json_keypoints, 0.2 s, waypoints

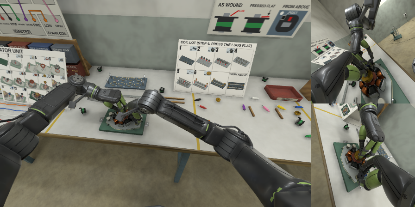R 505 44 864, 1 1 -100, 88 48 1, 18, tips 15 27 124, 24 59 126, 6 60 125, -10 43 56, -22 42 51. L 541 105 882, -10 -42 -90, 20 88 -43, 0, tips 16 -48 122, 25 -51 126, 6 -48 124, -10 -42 58, -22 -41 52. Base. Head -6 46. Camera 104 -7 1376, 69 -7 -72, -10 -100 0
{"right": {"points": [503.9, 42.5, 984.4, 488.2, 34.6, 864.2, 521.6, 52.7, 864.7], "thumb": [14.9, 26.7, 124.2], "index": [24.0, 58.9, 125.9], "middle": [5.6, 60.4, 124.8], "ring": [-9.8, 42.5, 55.7], "little": [-21.6, 42.0, 50.7]}, "left": {"points": [552.6, 154.7, 990.7, 543.0, 113.5, 878.0, 539.1, 95.8, 886.5], "thumb": [16.1, -47.5, 122.2], "index": [25.0, -50.6, 125.8], "middle": [6.0, -47.7, 123.8], "ring": [-10.2, -42.4, 57.8], "little": [-21.8, -40.8, 52.4]}, "base": [0.0, 0.0, 0.000], "head": [-0.099, 0.799]}

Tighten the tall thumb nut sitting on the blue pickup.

{"right": {"points": [504.0, 42.5, 986.8, 488.7, 33.9, 866.6, 520.9, 53.3, 867.0], "thumb": [14.8, 26.2, 124.3], "index": [24.5, 60.0, 125.9], "middle": [6.6, 61.5, 124.8], "ring": [-9.9, 42.8, 55.4], "little": [-21.1, 41.6, 51.1]}, "left": {"points": [552.2, 154.3, 987.8, 542.5, 113.4, 875.0, 538.6, 95.8, 883.5], "thumb": [16.0, -52.3, 120.4], "index": [22.6, -44.6, 123.7], "middle": [5.9, -45.6, 122.8], "ring": [-10.2, -42.6, 57.7], "little": [-21.4, -40.8, 52.3]}, "head": [-0.099, 0.801]}
